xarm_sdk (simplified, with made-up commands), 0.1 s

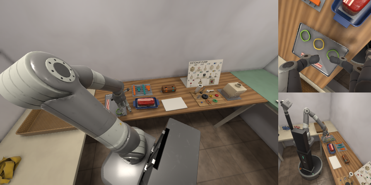R 366 -276 119, 20 -19 -96, -87 42 -26, 28, tips 0 -27 158, 30 124 157, 0 25 160, -30 124 158. Base. Head -62 48. Camera -23 87 803, 31 -59 -74, -88 -47 0
arm.set_servo_cartesian([366.5, -276.4, 119.1, -164.7, -4.6, -117.0])
arm.set_gripper_position(158)
arm.move_thumb(0.0, -26.9, 158.1)
arm.move_index(30.3, 124.4, 157.0)
arm.move_middle(0.0, 24.6, 160.4)
arm.move_ring(-30.3, 123.9, 157.8)
base.move(0.0, 0.0, 0.0)
head.move(-62.1, 47.9)

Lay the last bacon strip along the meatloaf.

arm.set_servo_cartesian([398.7, -248.1, 112.2, -166.1, -1.4, -124.7])
arm.set_gripper_position(157)
arm.move_thumb(0.0, -26.0, 158.3)
arm.move_index(30.3, 124.5, 156.9)
arm.move_middle(0.0, 24.7, 160.3)
arm.move_ring(-30.3, 124.9, 157.2)
